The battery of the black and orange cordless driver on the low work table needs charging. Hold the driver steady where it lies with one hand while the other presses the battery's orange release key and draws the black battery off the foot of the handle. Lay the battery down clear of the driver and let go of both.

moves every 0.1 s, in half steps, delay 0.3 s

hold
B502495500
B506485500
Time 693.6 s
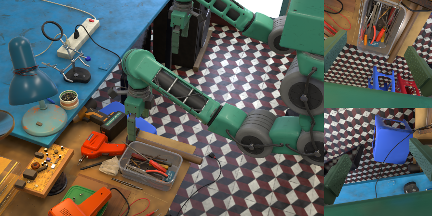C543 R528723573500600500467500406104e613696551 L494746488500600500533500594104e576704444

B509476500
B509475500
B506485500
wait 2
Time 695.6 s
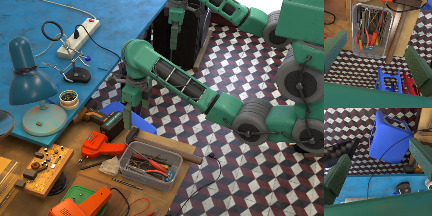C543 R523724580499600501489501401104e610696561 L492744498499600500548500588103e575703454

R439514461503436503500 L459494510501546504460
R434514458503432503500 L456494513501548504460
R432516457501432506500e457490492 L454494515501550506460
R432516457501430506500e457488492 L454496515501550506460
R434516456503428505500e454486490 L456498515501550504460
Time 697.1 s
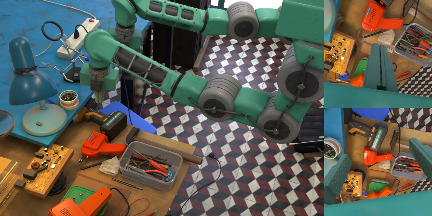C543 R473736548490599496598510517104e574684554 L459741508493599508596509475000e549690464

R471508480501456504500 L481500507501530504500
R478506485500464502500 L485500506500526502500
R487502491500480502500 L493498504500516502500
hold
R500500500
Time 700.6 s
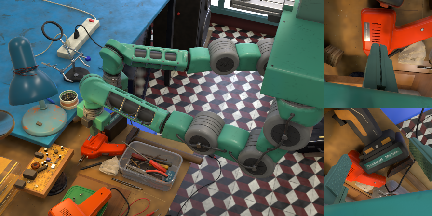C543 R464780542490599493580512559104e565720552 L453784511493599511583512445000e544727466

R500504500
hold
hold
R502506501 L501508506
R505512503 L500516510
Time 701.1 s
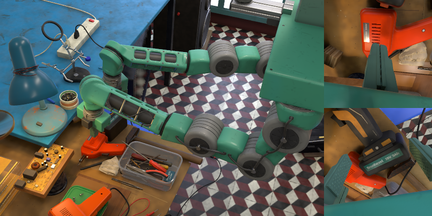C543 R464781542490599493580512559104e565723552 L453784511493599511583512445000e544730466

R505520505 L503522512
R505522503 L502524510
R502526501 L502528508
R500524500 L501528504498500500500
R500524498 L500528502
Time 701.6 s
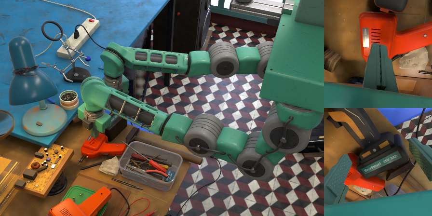C543 R465784543490599493580512559104e565724552 L454788512493599511583512445000e544731467

R500522500 L500524502
R500522500 L500520502
R500518500 L500520500
R499516502 L495522497
R499512502500500502486 L490522492
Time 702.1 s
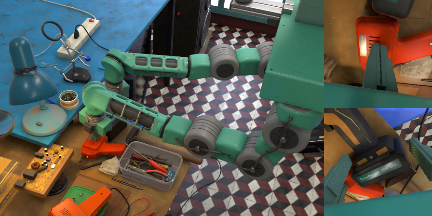C543 R465790543491599493580512559104e566727552 L454793513492599510583512445000e544733467

L483522488
R502502500 L486522483
R504502499 L483522481
R504502501 L481522480
R505500503 L480522478
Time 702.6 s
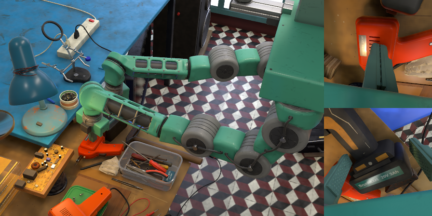C543 R465793543490599493580513559104e566728552 L451793513492599510583512445000e543732468

R508500506 L485522481
L495522487
R505502505500500498500
hold
hold
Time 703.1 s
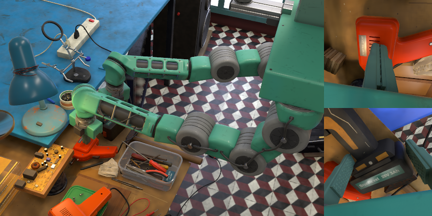C543 R465793544489599493580513559091e567729553 L446793510492599510583512445000e538730467

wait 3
L509508496500500498500
L515494503501500496500
L526484514508500490500
L531476527513500487500e502500500
Re500496500 L535482533514500482500e496502501
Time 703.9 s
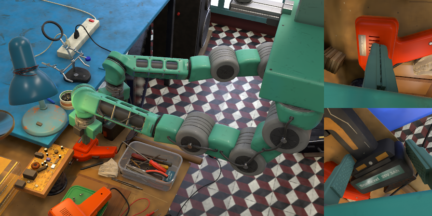C543 R466793544490599492580513559091e567729553 L446793510493599510583511445000e538730467

L540492536516498480500
L540500538517498477500
L539512534517500477500
L529518526516500482500
Re500498500 L521526520513498485500e491518498
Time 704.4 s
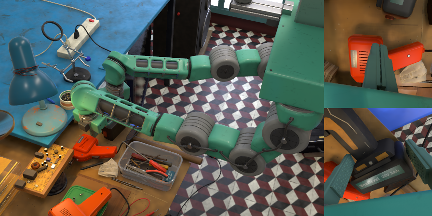C543 R466793544490599493580513559091e567728553 L454789517507597522585506447000e538730467

L513532511508498490500
L505532505
L503526503
L505520503
L506512507
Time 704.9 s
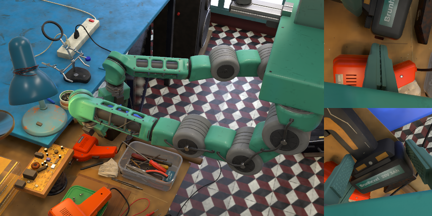C543 R466793544490599493580513559091e567728553 L460795522520593532585500448000e536732467

L507508511
L509504512
L509500512
L509500512
L510500514
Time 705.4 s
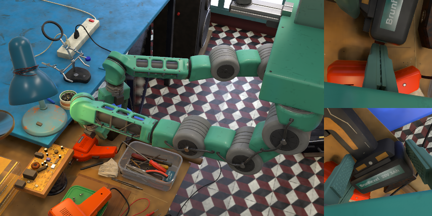C543 R466793544490599493580513559091e567728553 L461799523519593532585500448000e536734468

hold
hold
hold
R502504500500500500469
hold
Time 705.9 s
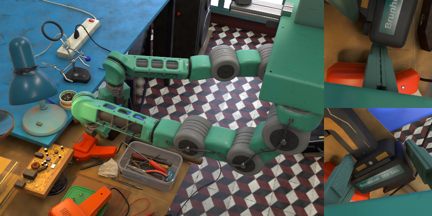C543 R466793544490599493579512560091e567728553 L461799524519593531586500448000e537734468

R502504501500498500500
R502506501
R502508501498496500500
R503510503498492500500
R503512505500492500500
R502510501498492500500
R497506497
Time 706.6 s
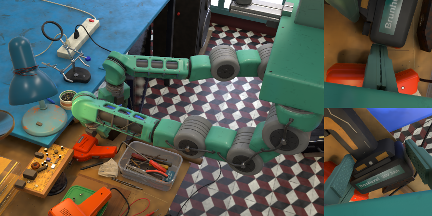C543 R466793544490599493578512561090e567728553 L462799524519593531586500448000e537734468

R496502491496496501500
L504500509
L504500509502502500500
L504500507
R494502491497500505507
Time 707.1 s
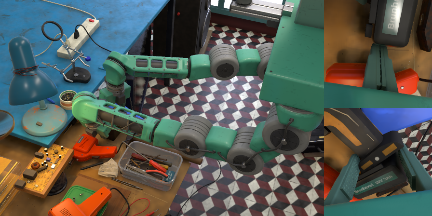C543 R467795547492599493575510566063e566727554 L462799524519593531586500448000e537734468

L501500506
hold
hold
hold
hold
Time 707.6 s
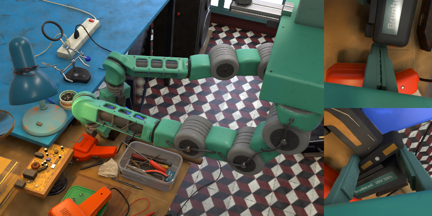C543 R467795547492599494575510566063e566727554 L462799524519593531585500448000e537734468

hold
R497502495499500502500 L502488491502490500540
R500500500500500500500 L501478479502482500540
L501480479500484500540
L502492489500494500540
L500498500500500500540
L500500500500500500540
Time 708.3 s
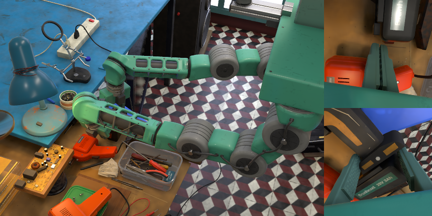C543 R467795547492599494575510566061e566728554 L462796521517593533589500455003e539736466

L500502500500500498540
L500500500500500500535
L500500500500500500500
hold
hold
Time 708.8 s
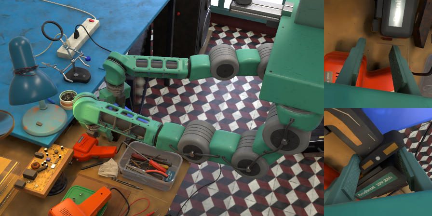C543 R467795547492599494575510566061e566728554 L462796521517593533590500456041e540736466

hold
hold
hold
L504506509
L509512518
L512516526
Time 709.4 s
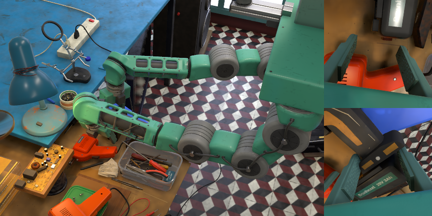C543 R467795547492599494575510566061e566728554 L462796521517593533590500456069e540736466

L513514528
L512514526
L512516526
L507508513
hold
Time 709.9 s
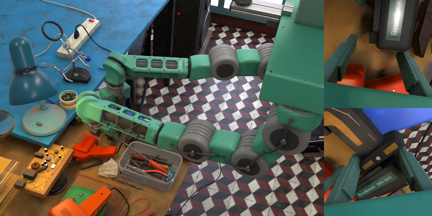C543 R467795547492599494574510566061e566728554 L464798525517593533589499455069e540737467

hold
L498500500500500500462
hold
L500500500
hold
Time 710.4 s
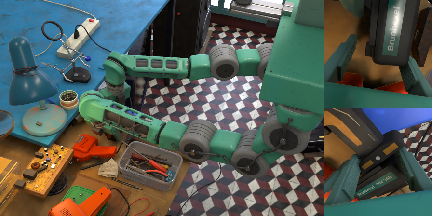C543 R467795547492599494574510566061e566728554 L466800528517593533590500456069e541738468

hold
hold
hold
hold
hold
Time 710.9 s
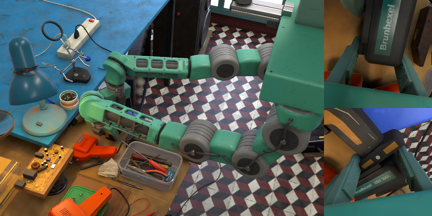C543 R467795546492599494574510566060e566728554 L466800528517593533590499456053e541738468

hold
L496498499
L496498493
L494496483
L495496472
L498490467
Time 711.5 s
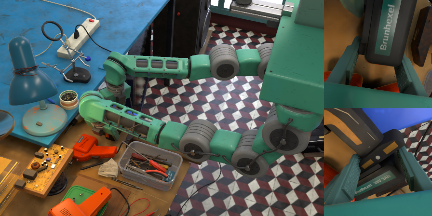C543 R467795547492599494574510566060e566728554 L466800528517593533590499455052e541738468

L503484468
L510472475
R499500502 L516466480
L519454483
L517450484
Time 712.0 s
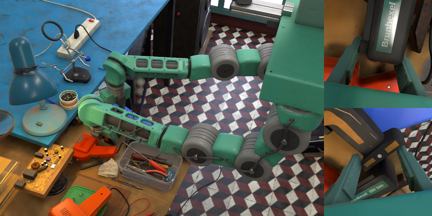C543 R467795546492599493575510566060e566728554 L466798521516593533590500456052e543739465

L513454487
L510466489
L507480494
L502490500
hold
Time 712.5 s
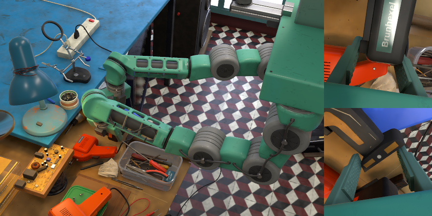C543 R467795547492599493575510566060e566728554 L470788516516593532590500456052e548740462

hold
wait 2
L500486492
L500474484504498499500
L496468476504490499500
L493472473502480500500
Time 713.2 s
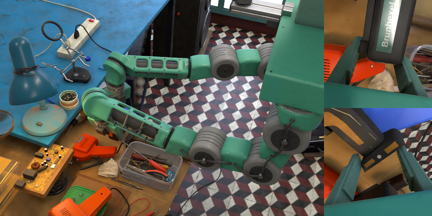C543 R467795547492599494575510566060e567728554 L471787516516593532590500456052e548739462

L492474465500468500500
L490478459500458498500
L489482453501450498500
L488484449502444500500
L489486447502438500500
